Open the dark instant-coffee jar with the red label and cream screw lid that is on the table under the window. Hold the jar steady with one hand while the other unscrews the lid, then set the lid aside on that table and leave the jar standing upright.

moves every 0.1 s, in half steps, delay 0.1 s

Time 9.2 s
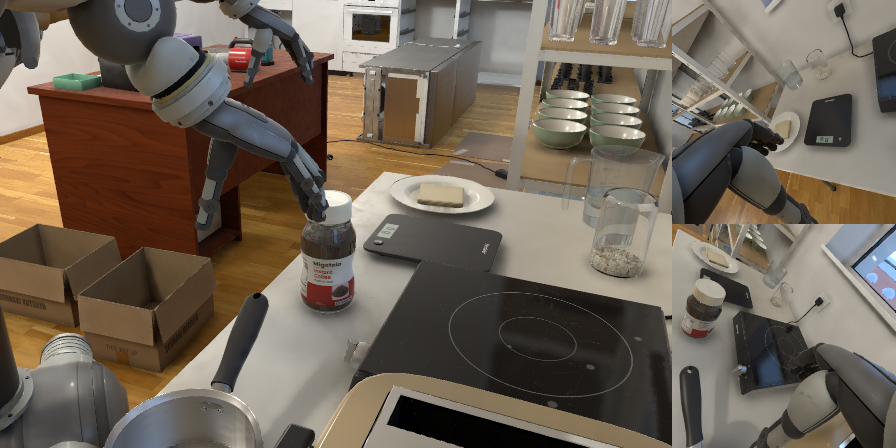C524 R483552374500600500592500539081t513490603i518589604m503590605r489590602l476588586e398475333 L478544486500600500408500461081t513510603i518411604m503410605r489410602l476412586e422509549

hold
Re496514493
Re492534481
Re490548473
Re492552472
Re494554476
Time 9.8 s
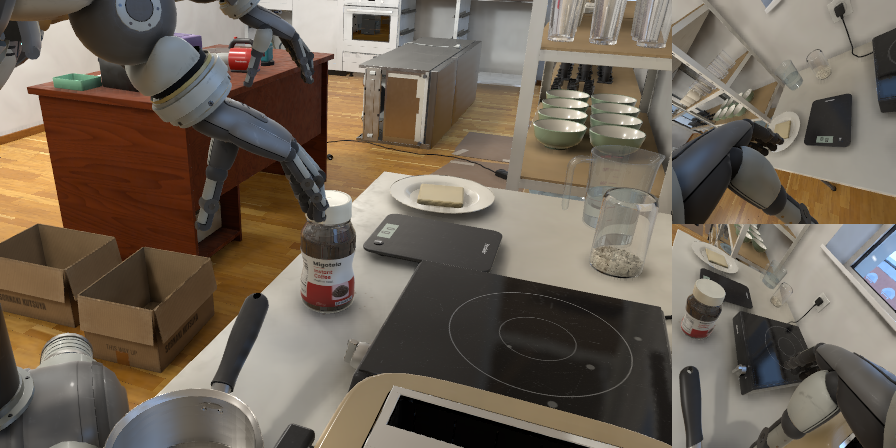C524 R483552374500600500592500539081t513490603i518589604m503590605r489590602l476588586e397482330 L478544486500600500408500461081t513510603i518411604m503410605r489410602l476412586e422509549

Re495554478
Re497550481
hold
hold
hold
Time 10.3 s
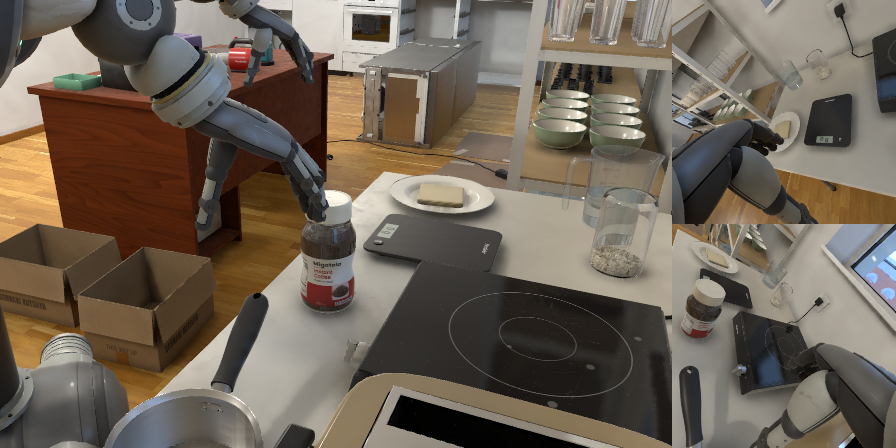C524 R483552374500600500592500539081t513490603i518589604m503590605r489590602l476588586e396494325 L478544486500600500408500461081t513510603i518411604m503410605r489410602l476412586e422509549

hold
hold
R504500520500512500500e520506499 L502512495491500496500
R510502544500526500500e544514497 L505528488478498489500
R517506570498538501500e581534495 L508546485466496484500
R522504588500548500500e621564501 L509558479459496479500
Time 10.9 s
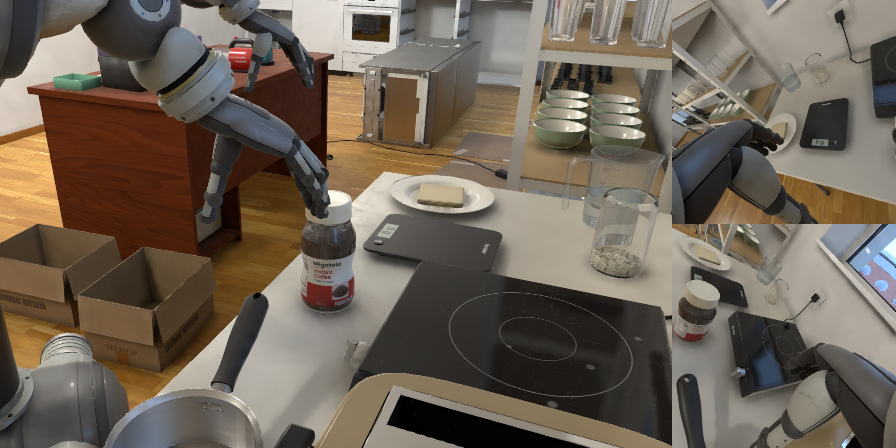C524 R484553379500600500595500530081t513490603i518589604m503590605r489590602l476588586e400495324 L478547485504600492408500460081t513510603i518411604m503410605r489410602l476412586e421513551

R524502591502554499500e646588514 L511564474455498476500
R524502587501554497500 L510564472453498475500
R523504585500552500500 L511566474453496475500
R521504589500554500500e662608599 L511568474451496476500
R522504592500554500500e648572623 L512572471451496476500
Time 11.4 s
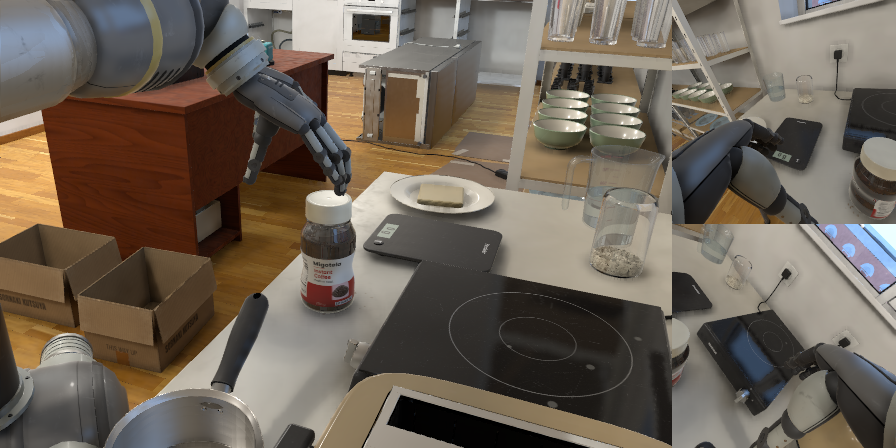C524 R490553403500600501599500484081t513490603i518589604m503590605r489590602l476588586e439519331 L482563477524585453410502457081t513510603i518411604m503410605r489410602l476412586e412536557

R518502584498546501500e612510608 L509562475459496479500
R513504561498534501500e571462578 L507548480469496485500
R510502544500528500500e546442557 L506536481476498485500
R509504543500526500500e539444556 L506536481477498487500
R511506546500526500500e537450560 L509540484478498489500
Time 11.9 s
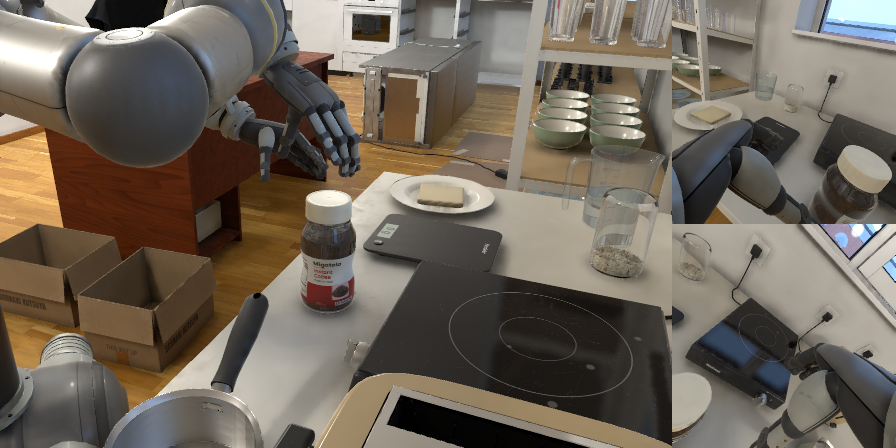C524 R495554422500600500585500447081t513490603i518589604m503590605r489590602l476588586e466521356 L484577469538559429411502454081t513510603i518411604m503410605r489410602l476412586e402559555

R515516558500534500500e541456580 L514548479472498486500
R517530575500546500500e546464607 L517562468465496480500
R517536575500544500500e539476606 L515566469466496484500
R513538554500534500500e524486578 L512552475475498488500
R508526528500520500500e510492544 L508528482486498491500
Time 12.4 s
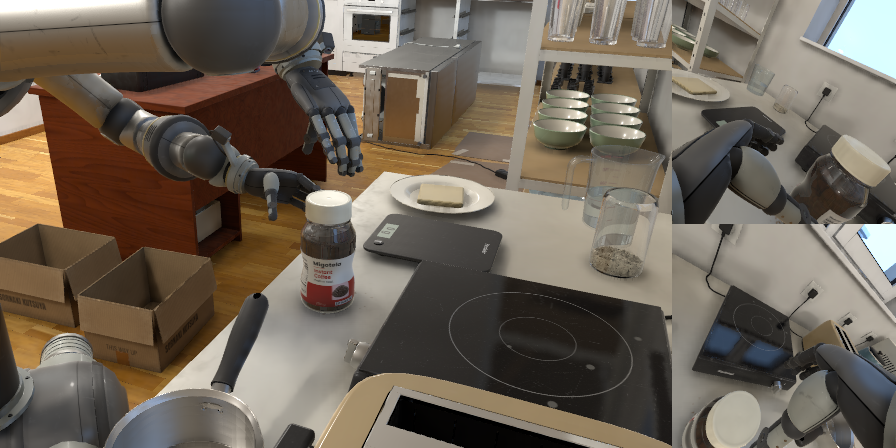C524 R499560439500600500562500421081t513490603i518589604m503590605r489590602l476588586e478510379 L488591462546531417413500451081t513510603i518411604m503410605r489410602l476412586e392580542

R501510511 L502512492494500497500
hold
hold
hold
hold
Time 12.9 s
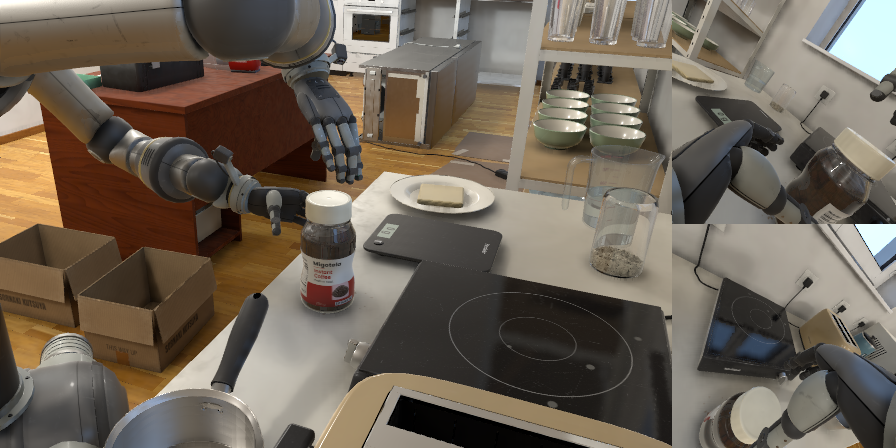C524 R500564443500600499554500416081t513490603i518589604m503590605r489590602l476588586e479509385 L489594460547524415413500451081t513510603i518411604m503410605r489410602l476412586e389585536

hold
R501498497
hold
hold
hold
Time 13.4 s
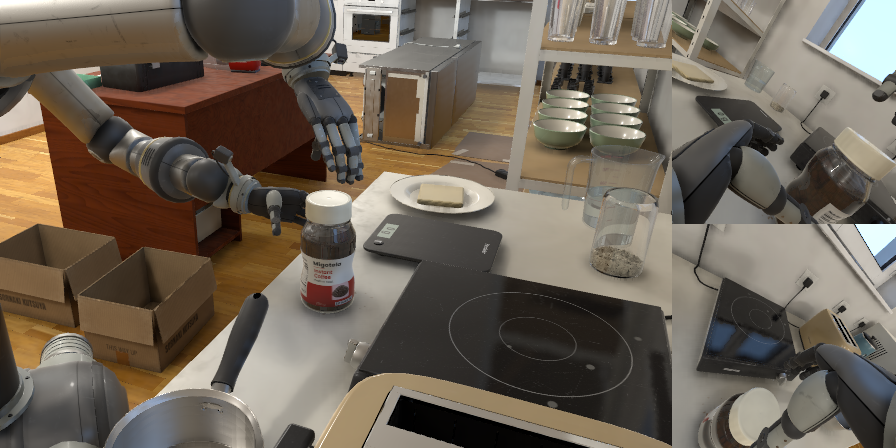C524 R500563442500600500554500416081t513490603i518589604m503590605r489590602l476588586e479509385 L489594460547524415413500451081t513510603i518411604m503410605r489410602l476412586e389585536

R498512501 L508502485
R498524501e500498504 L515506469500498500500
R498538501e501492506 L525512453
R498544501502500499500e502492508 L529514444
R497544499e503496510 L529514444
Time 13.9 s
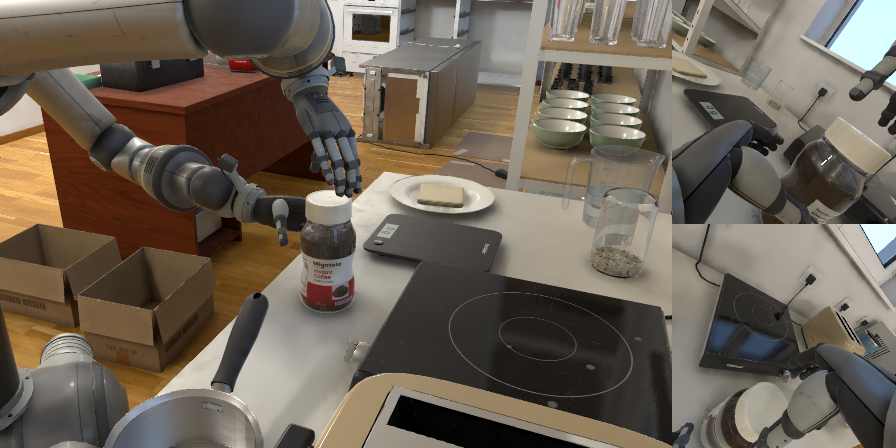C524 R500569443500600500555500416081t513490603i518589604m503590605r489590602l476588586e479509386 L493596452548524416413500451081t513510603i518411604m503410605r489410602l476412586e392587530

R500538500t500502501i500498501m500498500r500498500l500499501e502502508 L526512452
R500528500t500505501i500495501m500495500r500495500l500497502e501508506 L521508464
R500520500t500506501i500494501m500494500r500494500l500496502 L515508476t500499501i500502501m500502500r500502500l500501501
R500512500t500508500i500492500m500492500r500492500l500494503 L508506489t500495501i500505501m500505500r500505500l500504502
Rt500509500i500492500m500491500r500491500l500492503 Lt500492501i500508501m500508500r500508500l500506503
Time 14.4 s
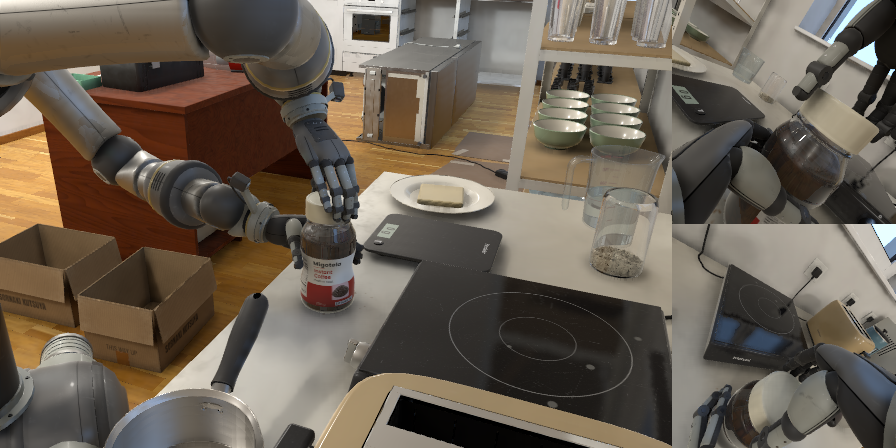C524 R500578443500600500555500416076t513495604i518583605m503584605r490584602l476584588e480509388 L499599442548524416413500451081t513510603i518412605m503411605r490411602l476413586e398590518

Rt500510500i500490500m500489500r500490500l500494503 Lt500496501i500499500m500510500r500510500l500507504
Rt500511500i500490500m500489500r500489500l501494502 Lt500499500m500511500r500511500
Rt500501500i500490500m500499500r500489500l501492502 Li500496499m500511500r500511500l501506503
Rt500516500i500494501m500497500r500498500l500495501 Lt500497501i500503501m500499500r500499500l501502501
Rt502534495i500488499m500493499r500497500 Lt500479502i500511503m500501500r500501500
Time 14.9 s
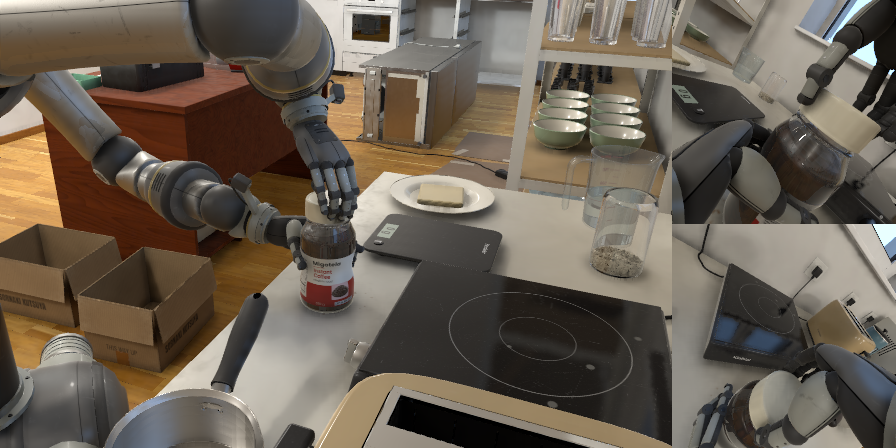C524 R500578442500600500554500416061t513501604i518572605m503575605r489570602l477573592e480510388 L499599442548524416413500450076t513507604i518413605m503425605r489423602l477423591e398590518

Rt503547489i499481498m500489499l500501500 Lt501461500i500518503m500504500r500502500
Rt503543489i499479497m501488498r501495499 Lt502452495i500523503m500511499r500506500
Rt502543488i499476497m501485498l500498500 Li500523502r500507500
Rr501494499 Lt502457495m500512499r500508500
Rr500493500
Li500518502
hold
R500500500500498500500
R500500500500488500500
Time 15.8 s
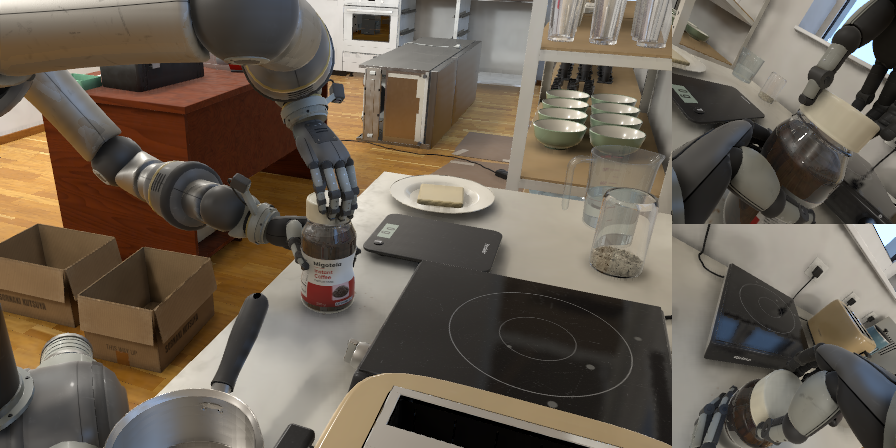C524 R500578443500600501555500416057t514506605i517574605m503576605r489573602l477570592e480510388 L499599442548524416413500451068t512501605i517418606m503423605r489422602l477422591e398590518

R498500501500472500500
R498500501498454501500
R498500501498440501500t496542488r501494499e490488465
R496500500500424500500
R494500501500410500500t487542488i502474497e477490433
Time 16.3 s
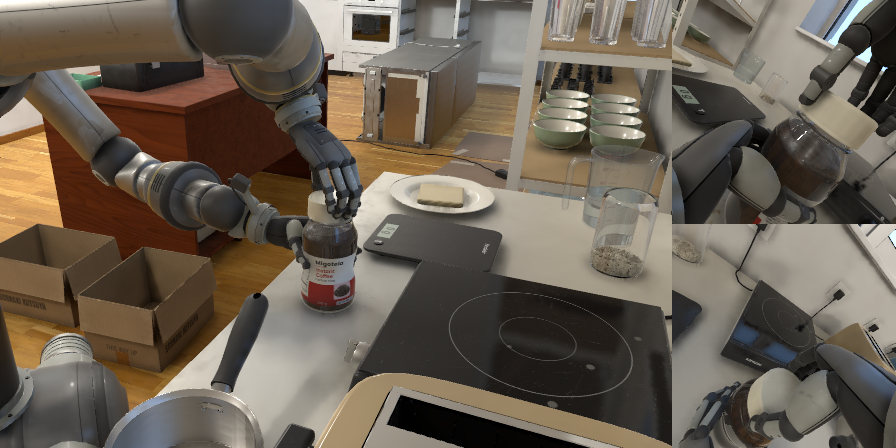C524 R500578443500600500578500437056t524507604i515575605m502575605r489569602l477570592e478508383 L499599442549524416414500450068t514501605i517418606m503423605r489422602l477422591e397590517

R494500501500402500500t486542488r502497500
R496500500501398502500t487542487m503486498r502495500e462500412
R495500496501396502500 L501500502500502500500
R495500496500398500500t498542488i499477497r501493499e456504422 L501500502
R497500495500408500500t502542489r501493499 L501500502
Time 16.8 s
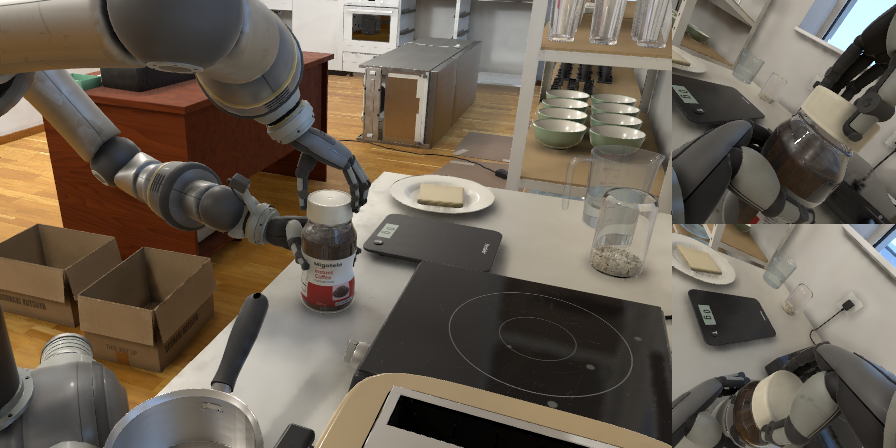C524 R498578443499600500598501522057t508506604i519573606m504577605r490574602l477570592e470508362 L499599442548524416413501450068t512501605i517418606m503423605r489421602l477422590e397590517

R500502496500418500500e470492457 Lr500509501l499503501
R499502494501426502500t505542489i498479497m500484498
R499502494499434503500e489480492
R502502495498440501500t506542489r500492500 Ll500499500
R503502496500442500500e500512496
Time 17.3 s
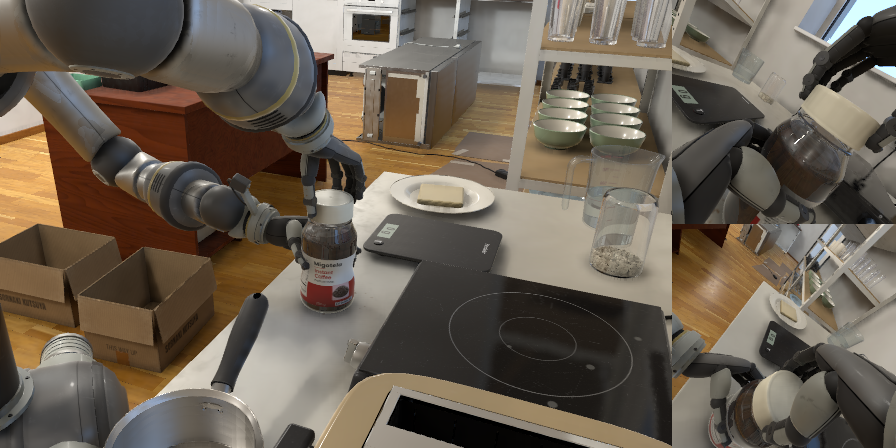C524 R497577442499600500556500583056t508506604i519573606m504577605r490574602l477570592e463506353 L499599442548524416413500450068t513501605i517418606m503423605r489422602l477423591e398590517

R503502496501442502500e503536494
R503500496499440503500e506544499 Lt501458495r501508500l500501501
R503500496498438501500e510546506
R502502495499428503500t504543488e517544518
R503502496499412503500
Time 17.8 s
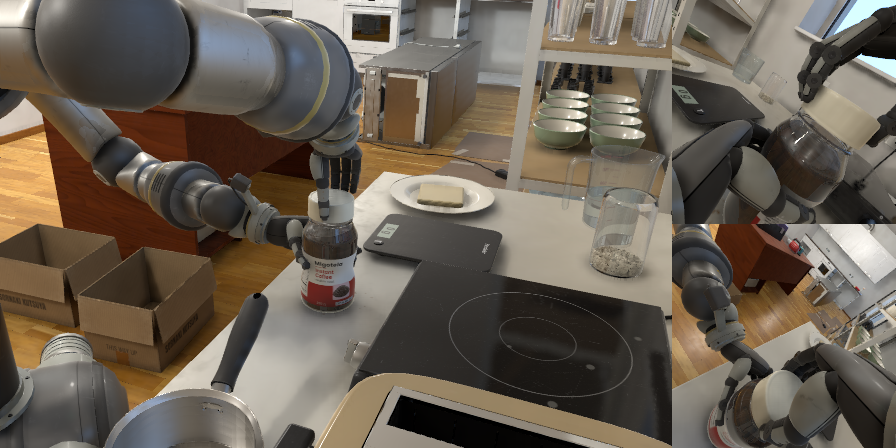C524 R497577441500600499503501600057t511506604i518573606m504577605r490573602l477570592e464513352 L499599442548524416413500450068t513501605i517418606m503423605r490422602l477423591e398590518

R503502496501402502500
R504500498500398500500
R504500498498398501500e542504577
R504500500498398501500
R504500500498398501500e536498583
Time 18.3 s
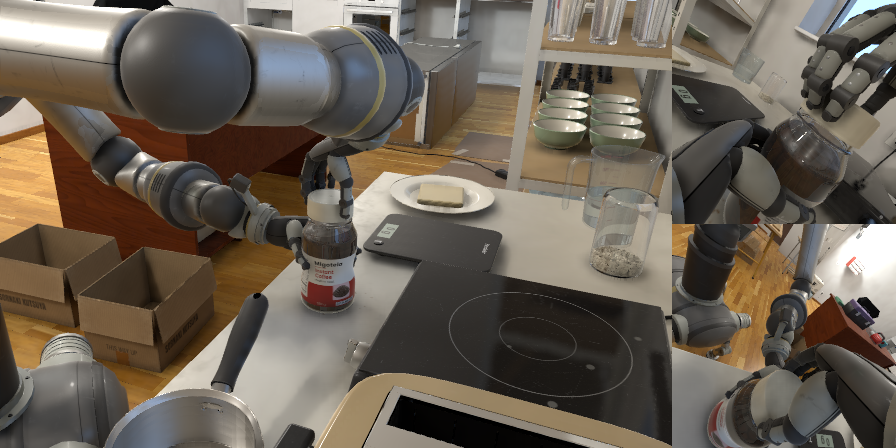C524 R498577440500600500424500565057t513506605i518573605m504577605r490573602l477570592e473519367 L499599442548524416413500450068t513501605i517418606m503423605r490422602l477423591e398590517

R504500500498398501500e528488582
R505500502498398501500
R504500503500398500500i499476497e516490568
R504498503500404500500
R504498503497412499500
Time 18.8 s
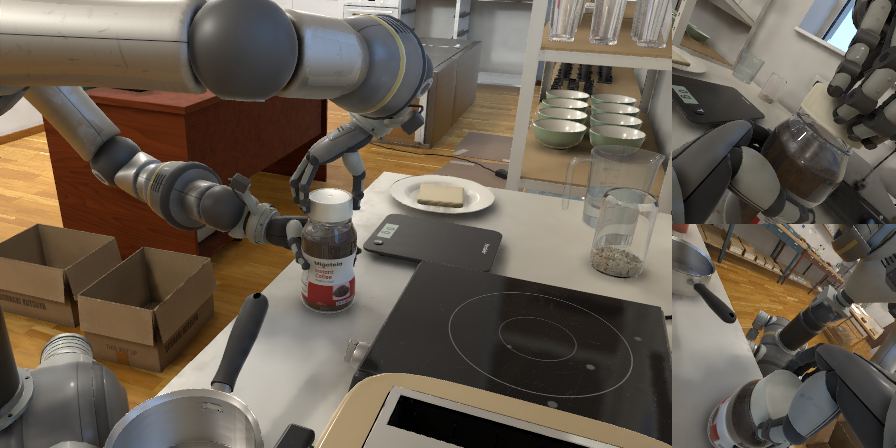C524 R499577440500600500403500476057t513506605i518574605m504576605r490573602l477570592e480517387 L499599442548524416413500450068t513501605i517418606m504423605r490422602l477423591e397590517

R502494504499428498500e504484529 Lt501458495i501518502r500508500l499499500
R500490504500446500500e501468522
R501492502500466500500e500470516
R500496500 Ll500501500
hold
